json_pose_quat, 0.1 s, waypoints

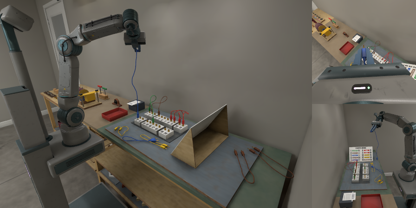R 441 -187 579, 58 53 -62, 67 -74 0, 12. Base. Camera -227 -967 629, 67 65 -36, 68 -73 -4
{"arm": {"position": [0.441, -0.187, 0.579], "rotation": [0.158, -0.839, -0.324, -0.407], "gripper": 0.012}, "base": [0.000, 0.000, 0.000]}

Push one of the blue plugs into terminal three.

{"arm": {"position": [0.442, -0.188, 0.580], "rotation": [0.155, -0.842, -0.321, -0.406], "gripper": 0.000}}
